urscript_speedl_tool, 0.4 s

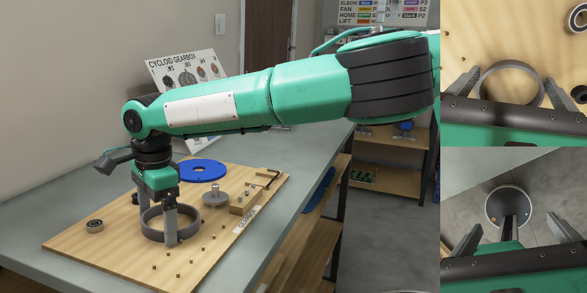R 498 25 1219, 0 100 -1, 62 1 78, 110. L -118 378 637, 0 100 0, -53 0 85, 110. Base. Camera 403, 0 33 94, 100 0 0

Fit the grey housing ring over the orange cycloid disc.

speedl(in_tool([0.000, 0.000, 0.000, 0.00, 0.00, 0.00]), a=5) # right
rq_move(0) # right
speedl(in_tool([-0.001, -0.001, 0.001, 0.00, 0.00, 0.00]), a=5) # left
rq_move(100) # left
set_base([0.000, 0.000, 0.000])
